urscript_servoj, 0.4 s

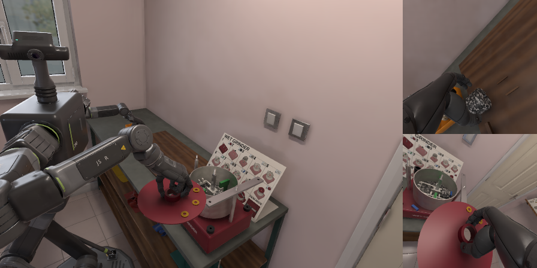R joints 126 76 -112 121 78 -71 47, 423 -324 344, 0 0 -100, 100 1 0, 41, tips 15 17 124, 24 73 125, 6 74 125, -10 43 56, -22 42 51. L joints 139 130 -134 95 50 -54 4, 248 677 77, -6 12 -99, -89 -45 0, 71, tips 15 -5 124, 24 -90 125, 6 -91 125, -10 -40 66, -21 -39 59. Torso joints 383. Base. Camera 368 -875 812, 20 88 -43, 98 -19 8
servoj([2.2028, 1.3264, -1.9468, 2.1194, 1.3572, -1.2418, 0.8215]) # right
rq_move(145) # right
set_thumb([0.015, 0.017, 0.124]) # right
set_index([0.024, 0.073, 0.125]) # right
set_middle([0.006, 0.074, 0.125]) # right
set_ring([-0.010, 0.043, 0.056]) # right
set_little([-0.022, 0.042, 0.051]) # right
servoj([2.4313, 2.2690, -2.3435, 1.6506, 0.8810, -0.9372, 0.0733]) # left
rq_move(68) # left
set_thumb([0.015, -0.005, 0.124]) # left
set_index([0.024, -0.090, 0.125]) # left
set_middle([0.006, -0.091, 0.125]) # left
set_ring([-0.010, -0.040, 0.066]) # left
set_little([-0.021, -0.039, 0.059]) # left
set_torso([0.383])
set_base([0.000, 0.000, 0.0000])

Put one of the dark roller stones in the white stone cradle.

servoj([2.2046, 1.3256, -1.9455, 2.1187, 1.3595, -1.2442, 0.8206]) # right
rq_move(185) # right
set_thumb([0.017, 0.047, 0.117]) # right
set_index([0.022, 0.058, 0.122]) # right
set_middle([0.006, 0.059, 0.121]) # right
set_ring([-0.011, 0.043, 0.056]) # right
set_little([-0.022, 0.042, 0.050]) # right
servoj([2.4546, 2.2810, -2.4144, 1.6056, 0.8583, -0.8687, 0.0751]) # left
rq_move(64) # left
set_thumb([0.015, -0.003, 0.124]) # left
set_index([0.023, -0.090, 0.125]) # left
set_middle([0.007, -0.091, 0.125]) # left
set_ring([-0.011, -0.040, 0.066]) # left
set_little([-0.021, -0.039, 0.060]) # left
set_base([0.000, 0.000, -0.0002])
